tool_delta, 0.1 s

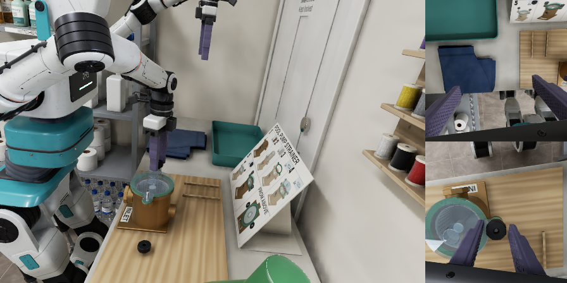R -113 436 769, 0 100 1, 27 -1 96, 44. L -19 129 1107, 0 100 0, 12 0 -99, 128. Base. Camera 602, 6 40 91, 99 -14 0

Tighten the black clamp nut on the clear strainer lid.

R501500500500500448500 L500500500 B500500500
